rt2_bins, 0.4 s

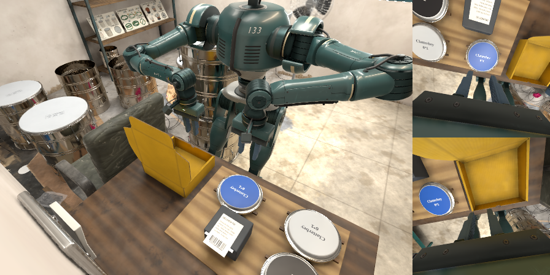R 382 -33 221, -1 6 -100, 1 -100 -6, 27. L 405 216 264, 0 -3 -100, 1 -100 3, 38. Base. Camera 866 411 763, -59 -46 -66, -59 81 -3

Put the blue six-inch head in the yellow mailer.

0 133 162 99 128 128 128 192 126 165 83 127 130 127 167 128 128 128
